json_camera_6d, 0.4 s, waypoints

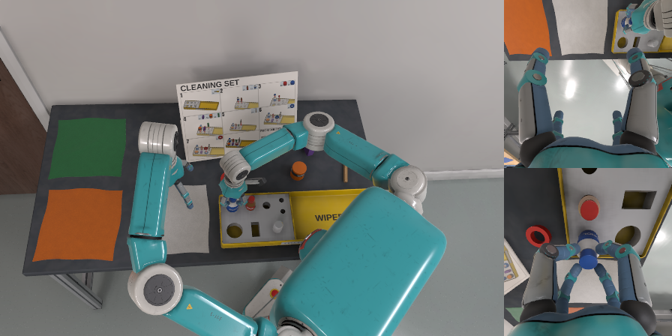R -63 97 1381, -7 48 87, -63 65 -41, 34, tips 0 -24 123, 24 0 123, 0 23 123, -23 0 123. L -205 46 1040, -8 48 87, 66 -63 41, 126, tips 0 73 123, 73 0 123, 0 -73 123, -73 0 123. Base. Camera 2167, 8 -48 -87
{"right": {"position": [-0.063, 0.097, 1.381], "rotation": [0.770, 0.585, -0.256, -0.634, 0.653, -0.414], "gripper": 0.034, "thumb": [0.000, -0.024, 0.123], "index": [0.024, 0.000, 0.123], "middle": [0.000, 0.023, 0.123], "ring": [-0.023, 0.000, 0.123]}, "left": {"position": [-0.205, 0.046, 1.040], "rotation": [-0.751, -0.604, 0.269, 0.656, -0.634, 0.409], "gripper": 0.126, "thumb": [0.000, 0.073, 0.123], "index": [0.073, 0.000, 0.123], "middle": [0.000, -0.073, 0.123], "ring": [-0.073, 0.000, 0.123]}, "base": [0.000, 0.000, 0.000]}

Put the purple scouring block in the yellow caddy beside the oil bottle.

{"right": {"position": [-0.063, 0.095, 1.377], "rotation": [0.770, 0.584, -0.256, -0.634, 0.653, -0.414], "gripper": 0.042, "thumb": [0.000, -0.027, 0.123], "index": [0.028, 0.000, 0.123], "middle": [0.000, 0.028, 0.123], "ring": [-0.028, 0.000, 0.123]}, "left": {"position": [-0.205, 0.046, 1.040], "rotation": [-0.750, -0.604, 0.268, 0.656, -0.634, 0.409], "gripper": 0.126, "thumb": [0.000, 0.073, 0.123], "index": [0.073, 0.000, 0.123], "middle": [0.000, -0.073, 0.123], "ring": [-0.073, 0.000, 0.123]}, "base": [0.000, 0.000, 0.000]}
